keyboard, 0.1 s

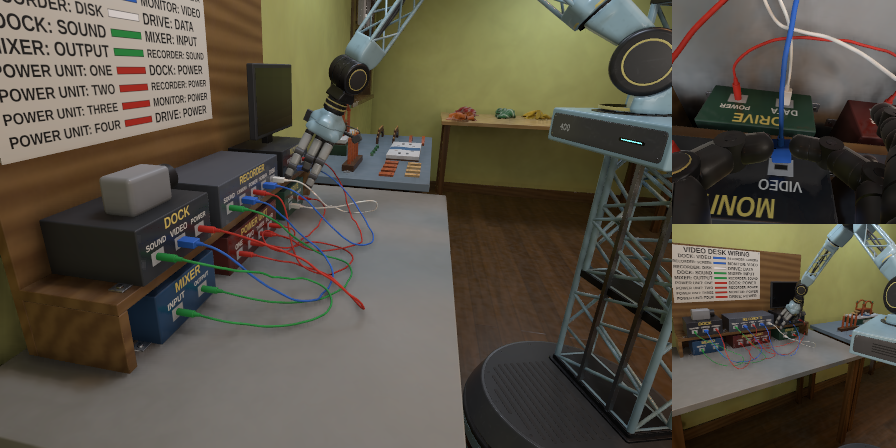R -74 274 1165, -39 92 8, -16 2 -99, 13, tips 0 -22 158, 30 93 177, 0 15 161, -30 93 177. Camera 421, 1 35 94, 100 -2 0

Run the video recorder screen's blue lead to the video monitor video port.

> a4 w1 x13 ring 0 1 -1
